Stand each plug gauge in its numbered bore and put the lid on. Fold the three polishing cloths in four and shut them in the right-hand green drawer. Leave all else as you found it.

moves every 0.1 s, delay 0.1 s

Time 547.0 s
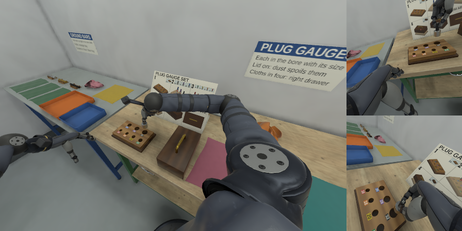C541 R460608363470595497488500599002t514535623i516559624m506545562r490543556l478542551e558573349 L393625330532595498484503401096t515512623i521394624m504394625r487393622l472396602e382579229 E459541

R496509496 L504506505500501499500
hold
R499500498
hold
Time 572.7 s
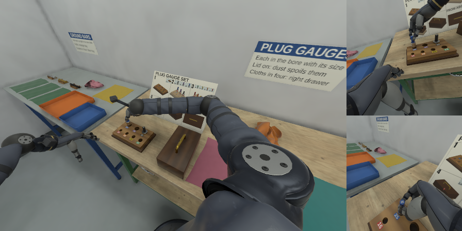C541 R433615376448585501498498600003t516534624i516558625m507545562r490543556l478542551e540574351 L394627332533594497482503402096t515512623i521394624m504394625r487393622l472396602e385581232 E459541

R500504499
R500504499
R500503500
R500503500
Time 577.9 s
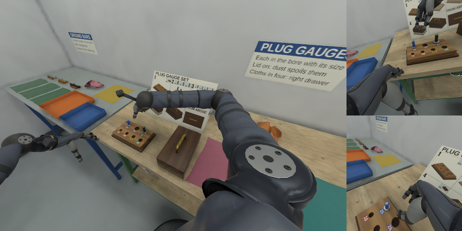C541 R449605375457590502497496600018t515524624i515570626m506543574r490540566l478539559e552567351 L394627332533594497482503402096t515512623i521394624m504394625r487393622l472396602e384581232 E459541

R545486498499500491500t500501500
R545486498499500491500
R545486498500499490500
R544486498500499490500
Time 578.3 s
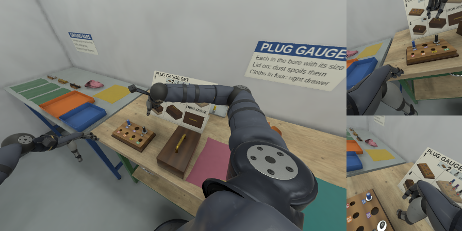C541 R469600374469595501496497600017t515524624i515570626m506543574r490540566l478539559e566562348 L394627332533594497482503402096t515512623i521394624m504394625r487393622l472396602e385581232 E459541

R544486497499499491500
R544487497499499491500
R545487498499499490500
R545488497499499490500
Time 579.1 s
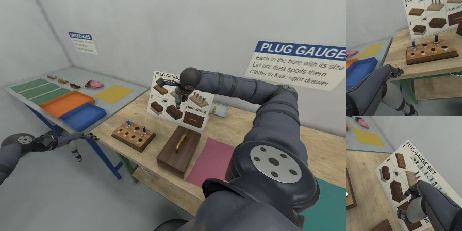C541 R508589371494600500493499600017t515525624i515570626m506543574r490540566l478539559e593555333 L394627332533594497482503402096t515512623i521394624m504394625r487393622l472396602e385581232 E459541

R546498488500499499500
R546498487499498499500e535497453
R546499487499498500500e532501448
R546500489
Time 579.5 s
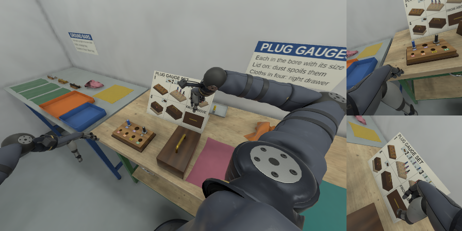C541 R528588366495600500491500600017t515525624i515570626m506543574r490540566l478539559e608552314 L394627332533594497482503402096t515512623i521394624m504394625r487393622l472396602e384581232 E459541

R547501491500498500500
R547503496500497500500
R546506502500495500500e512504454
R545510510500493500500e507507465
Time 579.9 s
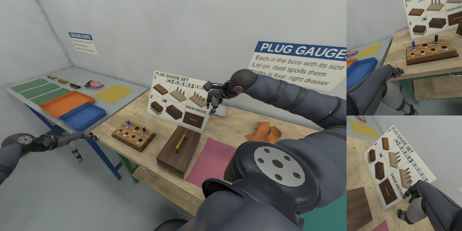C541 R548589362495600500488500599017t515525624i515570626m506543574r490540566l478539559e619552291 L394627332533594497482503402096t515512623i521394624m504394625r487393622l472396602e384581233 E459541

R543512516500491500500
R542514520500490500500
R540514522500490499500
R538515524501490499500e499507504
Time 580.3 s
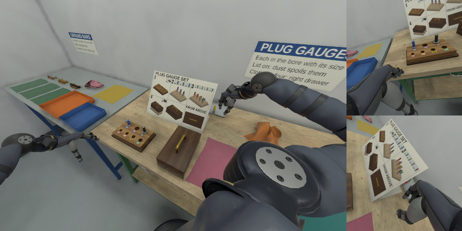C541 R566594368494600499475500597017t515525624i515570626m506543574r490540566l478539559e621554279 L394627332533594497482503402096t515512623i521394624m504394625r487393622l472396602e384581232 E459541

R535516526501490500500e498510511
R527517531500488500500e497509520
R517517535500486499500e494507531
R505517537501485499500
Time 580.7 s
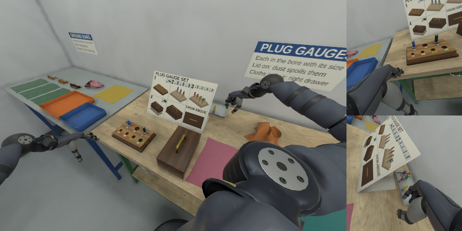C541 R581601380494600498460500592017t515525624i515570626m506543574r490540566l478539559e620558284 L394627332533594497482503402096t515512623i521394624m504394625r487393622l472396602e384581233 E459541

R495516537501485499500
R489515536500486499500
R486514535500487500500
R486513533501487500500
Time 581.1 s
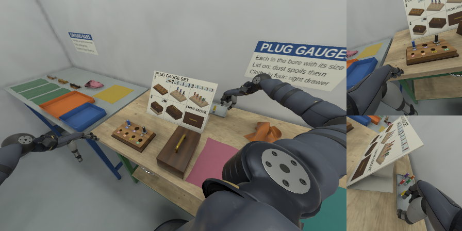C541 R581608395496600497441500581017t515525624i515570626m506543574r490540566l478539559e615559302 L394627332533594497482503402096t515512623i521394624m504394625r487393622l472396602e384581232 E459541

R488513531501487500500
R491512527501491500500
R493509522501495500500
R496507515
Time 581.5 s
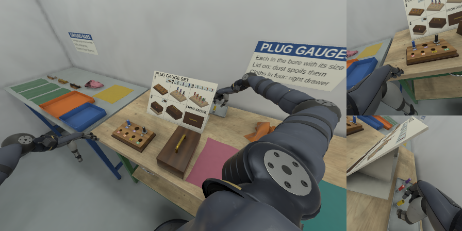C542 R575613409496600496428500570017t515525624i515570626m506543574r490540566l478539559e606558318 L394627332533594497482503402096t515512623i521394624m504394625r487393622l472396602e384581232 E459541

R499505509
hold
hold
R500500500
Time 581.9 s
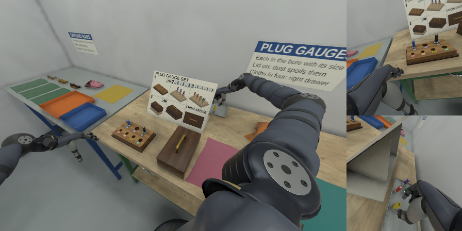C541 R575616413496600497427499568017t515525624i515570626m506543574r490540566l478539559e602557323 L394627332533594497482503402096t515512623i521394624m504394625r487393622l472396602e384581232 E459541

R500500500
hold
R500502500
R500505500
R499509500500500499500
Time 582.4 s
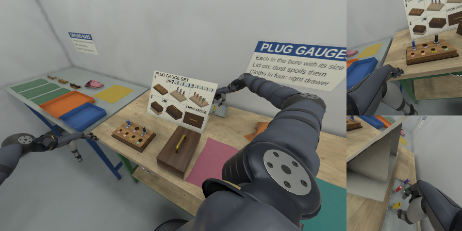C541 R575616413496600497427499568017t515525624i515570626m506543574r490540566l478539559e602557323 L394627332533594497482503402096t515512623i521394624m504394625r487393622l472396602e384581232 E459541

R499510500
R499511500
R500511500
R499509501
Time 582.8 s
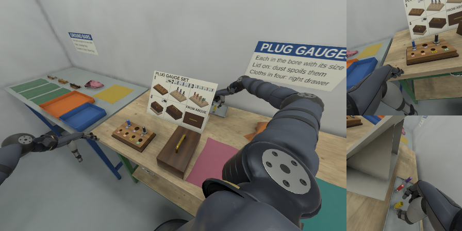C541 R574620414497600497427500568017t515525624i515570626m506543574r490540566l478539559e602557324 L394627332533594497482503402096t515512623i521394624m504394625r487393622l472396602e384581232 E459541

R499507500
hold
hold
hold
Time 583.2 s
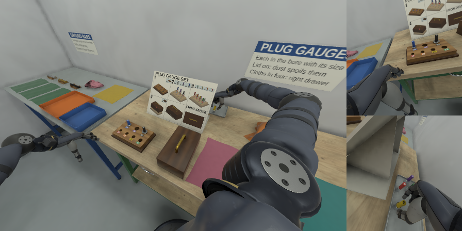C541 R574623414497600497427500568017t515525624i515570626m506543574r490540566l478539559e601557325 L394627332533594497482503402096t515512623i521394624m504394625r487393622l472396602e384581232 E459541

Rt500504500i500494500
Rt500505500i500493500
Ri500493499
Rt500504500i501493499
Rt500504500i501494500
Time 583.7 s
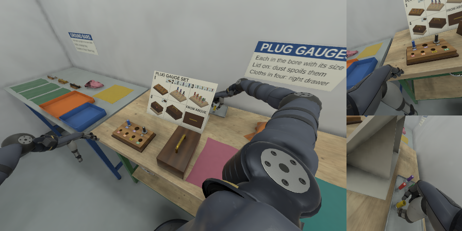C541 R574623414497600497427500568010t515529624i515564626m506543574r490540566l478539559e601557325 L394627332533594497482503402096t515512623i521394624m504394625r487393622l472396602e384581232 E459541

Rt500504500
Rt499504500i500495500
R500500500t500502499i500497499
Rt500507498i501492497m500500499r500500499l501501499
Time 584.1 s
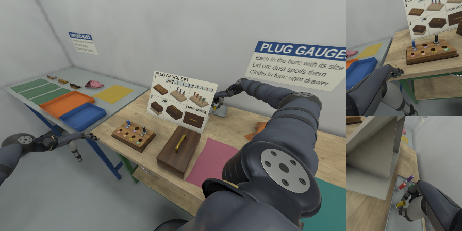C541 R574623414497600497427500568004t515532625i516559626m506543574r490540566l478539559e601557325 L394627332533594497482503402096t515512623i521394624m504394625r487393622l472396602e384581232 E459541

Rt501512496i502487495m500500497r500500497l501501497
Rt501515496i502486495
Rm500500497r500500497
Rt502515495m500500497r500500497l500500498
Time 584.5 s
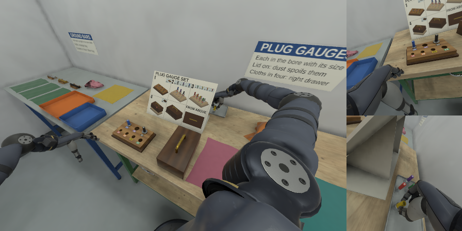C541 R574623414497600497427500568003t515532624i516557625m506544572r490540564l479540557e601557325 L394627332533594497482503402096t515512623i521394624m504394625r487393622l472396602e384581232 E459541

Rm500500497l500500498
Rm500500497r500500497l500501498
R500499500t502513496m500500497r500500497l501501498
R500496500
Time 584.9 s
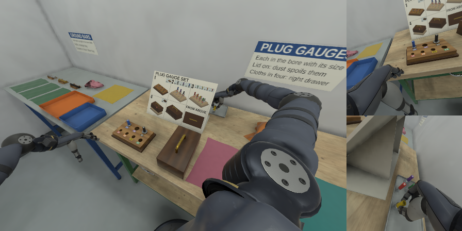C541 R574623414497600497427500568002t515533624i516558625m506544568r490540560l479540554e601557325 L394627332533594497482503402096t515512623i521394624m504394625r487393622l472396602e384581232 E459541

R500492500m500500497r500501497l500501498
R500487499
R500483497
R502481491m500501498r499501499l500501499
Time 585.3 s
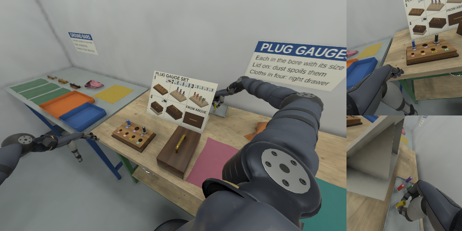C542 R574619414497600497427500568003t515533624i516558625m506544565r490541557l479541552e601557324 L394627332533594497482503402096t515512623i521394624m504394625r487393622l472396602e384581232 E459541

R504482485500501500500
R507483478500505501500
R510485471500509501500m500500499r500501499e522510467
R514485464500513500500e525509456
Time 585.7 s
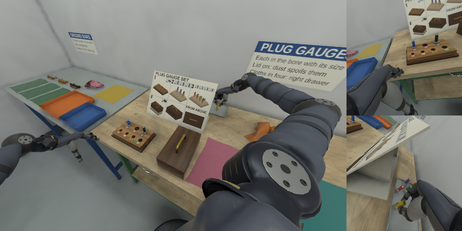C542 R576612406496600497430500572003t515533624i516558625m506545563r490542557l478542551e607557316 L394627332533594497482503402096t515512623i521394624m504394625r487393622l472396602e385581232 E459541

R515483460499515500500e523506452
R514482458499516500500e520499451
R510482459500516501500e516496453
R501482460500516500500e512494457
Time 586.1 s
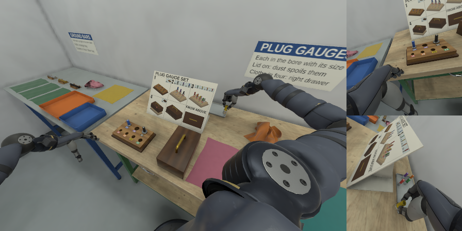C541 R582605390496600498448499586003t515533624i516558625m507545563r490543556l478542551e617560297 L394627332533594497482503402096t515512623i521394624m504394625r487393622l472396602e384581232 E459541

R491481462499515500500e508493464
R478482467499513500500e505494473
R468483471499511501500
R462484475499510501500
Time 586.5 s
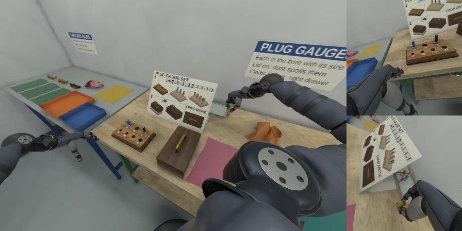C541 R576597374496600499467499594003t515533624i516558625m507545563r490543556l478542551e621557281 L394627332533594497482503402096t515512623i521394624m504394625r487393622l472396602e384581233 E459541

R461486477499509500500
R459486480499509500500e499496511
R458487482499510500500
R455489487500509501500
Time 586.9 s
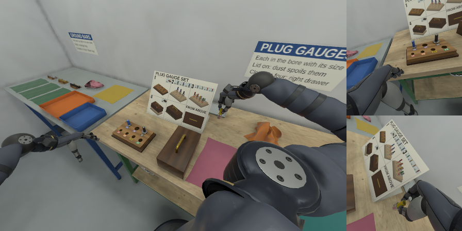C541 R560591365495600499481500598003t515533624i516558625m507545563r490543556l478542551e621554281 L394627332533594497482503402096t515512623i521394624m504394625r487393622l472396602e384581233 E459541

R454492493500506501500
R453495501499504500500
R453498507499503500500
R452500511
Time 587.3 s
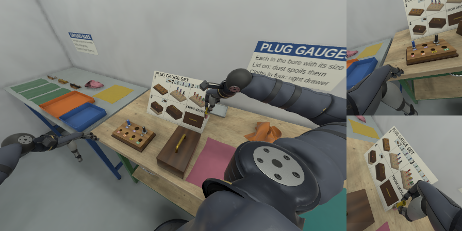C541 R540588363495600500490500599003t515533624i516558625m507545563r490543556l478542551e617552297 L394627332533594497482503402096t515512623i521394624m504394625r487393622l472396602e384581233 E459541

R453500512500501500500
R454500511500501500500
R454500511
R453501508
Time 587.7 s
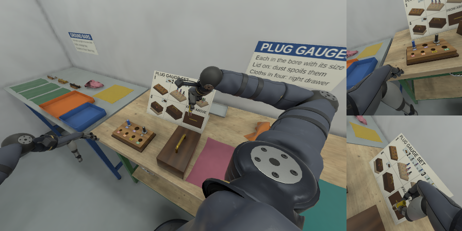C541 R520588368495600499491500600003t515533624i516558625m507545563r490543556l478542551e604552320 L394627332533594497482503402096t515512623i521394624m504394625r487393622l472396602e384581232 E459541

R452503504
R452504498501496500500
R453504494501492500500e464503527
R454505490500490500500e466502522
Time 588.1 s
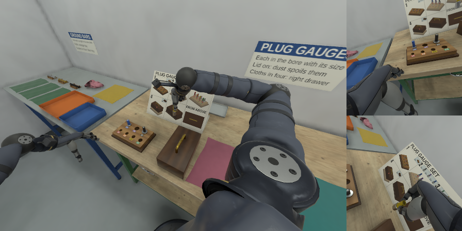C542 R500590369495600500488500599003t515533624i516558625m507545563r490543556l478542551e587556337 L394627332533594497482503402096t515512623i521394624m504394625r487393622l472396602e385581232 E459541

R455506487500490501500e465502519
R455507485500490501500e464504517
R455506486500490500500e462504516
R455507485500490500500e461504514
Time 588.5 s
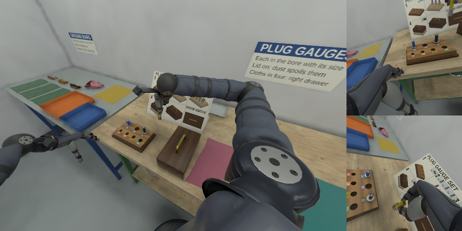C541 R480593364495600499473500596003t515533624i516558625m507545563r490543556l478542551e571557346 L394627332533594497482503402096t515512623i521394624m504394625r487393622l472396602e385581232 E459541

R455506486500491500500
R455506486500491501500
R456506486500490501500
R461508487501490500500
